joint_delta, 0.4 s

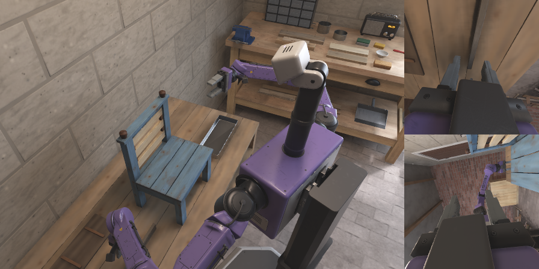R joints 92 59 88 90 23 -76 21, 526 -125 440, -10 100 0, 0 0 -100, 52. L joints 116 104 45 114 -83 -95 -25, 341 509 92, -5 13 -99, -94 -35 0, 44. Torso joints 780. Base. Camera -212 657 1196, 51 -51 -69, -70 -71 0

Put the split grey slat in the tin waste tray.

R499499500499501499499500 L493488489494485505507500 B500500500
